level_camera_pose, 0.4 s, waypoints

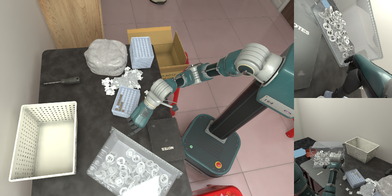R 25 881 355, -43 90 8, -33 -7 -94, 70, tips 15 -11 123, 15 104 124, 6 44 75, -10 40 67, -21 39 61. Camera 949, 9 87 49, 100 -10 0
R506720339457590508467493406070t500500500i500500500m500500500r500500500l500500500

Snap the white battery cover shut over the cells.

R507720343462592506471494405040t500520502i500477501r500500499l500500499
